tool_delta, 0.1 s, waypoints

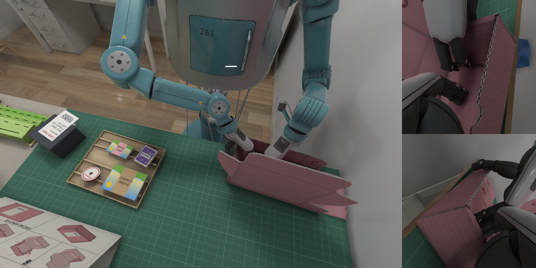R 129 600 250, -14 91 -39, 94 -1 -35, 50, tips 15 18 124, 21 81 125, 4 86 125. L 267 599 256, 30 95 3, 74 -26 62, 96, tips 16 8 122, 23 -111 122, 3 -106 125. Base. Camera 630, 1 86 52, 100 -1 0

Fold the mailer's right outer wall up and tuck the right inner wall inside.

R496497505499488497492t500504500i500493500m500498500 L502501511494502501499t500499500i498503502m501502501 B500500500
